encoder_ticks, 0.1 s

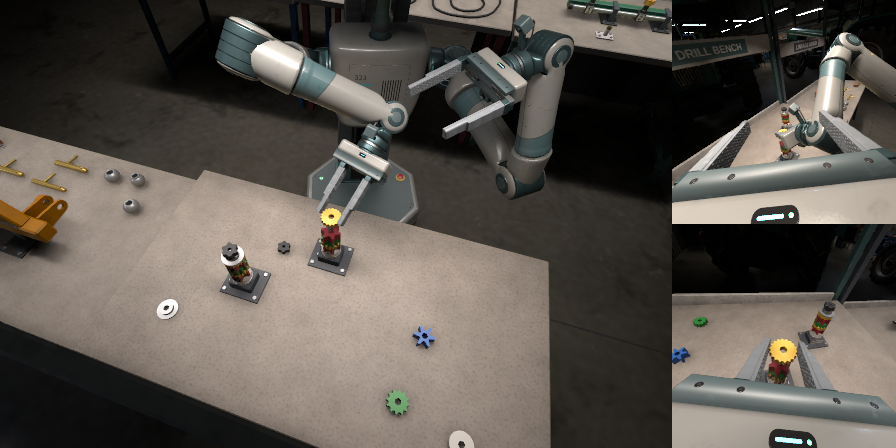R joints 129 15 -115 118 -105 101 131, 629 -151 205, 66 -52 -54, -61 -79 0, 50. L joints 77 17 -7 119 -95 96 18, 526 51 420, 34 -90 -26, -93 -36 1, 128. Torso joints 446. Base. Camera 1107 -150 872, -56 1 -83, 2 100 0
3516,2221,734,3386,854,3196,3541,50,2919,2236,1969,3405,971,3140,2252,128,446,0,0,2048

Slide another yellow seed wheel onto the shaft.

3513,2223,733,3388,851,3195,3545,45,2919,2237,1969,3406,971,3140,2252,128,446,0,0,2048
